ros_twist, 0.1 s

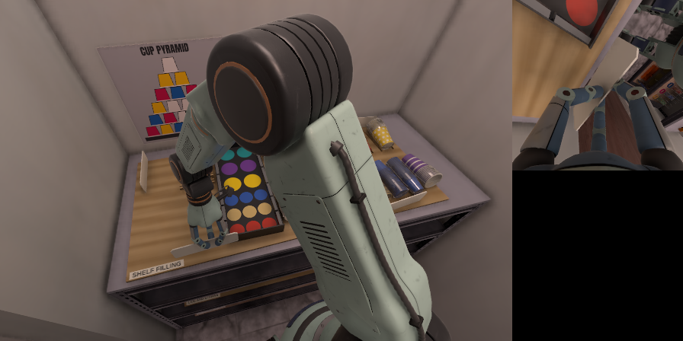R 352 171 118, -25 4 -97, -95 15 26, 11, tips 0 2 140, 14 13 150, -14 13 150. Base. Camera 40 177 737, 59 -28 -75, -43 -90 0

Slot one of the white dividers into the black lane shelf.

twist: {linear: {x: -0.001, y: 0.001, z: 0.073}, angular: {x: 0.00, y: 0.00, z: 0.00}}
gripper: {position: 0.000}
thumb: {thumb_x: 0.000, thumb_y: 0.000, thumb_z: 0.000}
index: {index_x: 0.000, index_y: 0.000, index_z: 0.000}
middle: {middle_x: 0.000, middle_y: 0.000, middle_z: 0.000}
cmd_vel: {linear: {x: 0.000, y: 0.000}, angular: {z: 0.00}}
